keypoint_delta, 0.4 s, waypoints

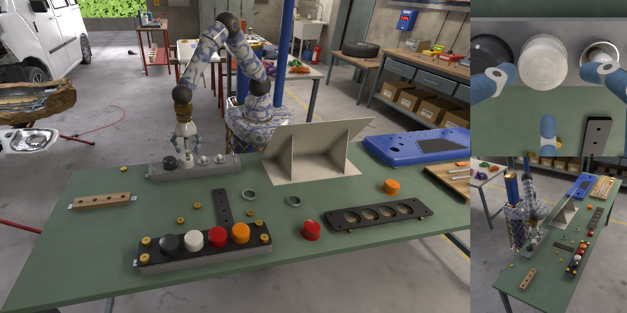R -193 588 887, -1 100 0, 95 1 -31, 66, tips 0 -41 147, 36 20 147, -35 20 147. Base. Camera 700, 1 57 82, 100 -1 0

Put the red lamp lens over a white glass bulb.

R629483407496501499508500496t500497500i502502500m498502500 B500500500
